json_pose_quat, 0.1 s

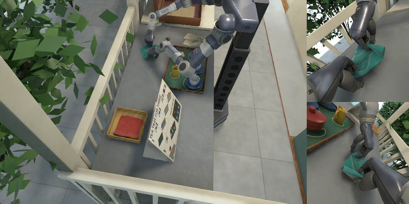R 570 -99 35, 0 0 -100, 4 100 0, 0, tips 16 39 123, 17 54 124, 7 45 63, -10 43 56, -22 42 51. L 533 10 18, -2 -14 -99, -94 35 -3, 15, tips 15 -26 124, 15 -67 125, 6 -43 74, -10 -40 66, -21 -39 60. Base. Camera 318 1334 1270, 9 -56 -82, -99 -16 0
{"right": {"position": [0.570, -0.099, 0.035], "rotation": [0.001, 0.022, 1.000, 0.000], "gripper": 0.000, "thumb": [0.016, 0.039, 0.123], "index": [0.017, 0.054, 0.124], "middle": [0.007, 0.045, 0.063], "ring": [-0.010, 0.043, 0.056], "little": [-0.022, 0.042, 0.051]}, "left": {"position": [0.533, 0.010, 0.018], "rotation": [0.047, 0.570, -0.819, 0.054], "gripper": 0.015, "thumb": [0.015, -0.026, 0.124], "index": [0.015, -0.067, 0.125], "middle": [0.006, -0.043, 0.074], "ring": [-0.010, -0.040, 0.066], "little": [-0.021, -0.039, 0.060]}, "base": [0.000, 0.000, 0.000]}

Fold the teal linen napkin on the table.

{"right": {"rotation": [0.001, 0.022, 1.000, -0.001], "thumb": [0.016, 0.045, 0.121], "index": [0.017, 0.050, 0.122]}, "left": {"position": [0.533, 0.010, 0.019], "gripper": 0.011, "thumb": [0.015, -0.028, 0.124], "index": [0.015, -0.064, 0.124], "ring": [-0.009, -0.040, 0.066]}}
